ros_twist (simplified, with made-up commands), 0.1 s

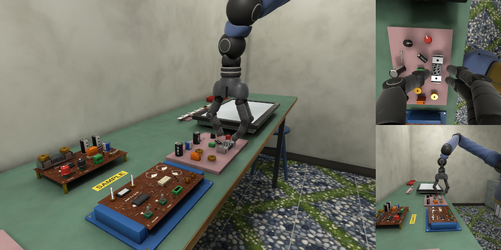R 641 -99 70, 0 -1 -100, -98 -18 0, 35, tips 0 -30 177, 15 28 178, -15 28 178. Camera 279 472 311, 65 -69 -31, -73 -69 -1

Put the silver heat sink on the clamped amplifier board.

twist: {linear: {x: 0.017, y: -0.006, z: -0.071}, angular: {x: 0.03, y: -0.08, z: -0.09}}
gripper: {position: 0.035}
thumb: {thumb_x: 0.000, thumb_y: 0.000, thumb_z: 0.000}
index: {index_x: 0.000, index_y: 0.000, index_z: 0.000}
middle: {middle_x: 0.000, middle_y: 0.000, middle_z: 0.000}
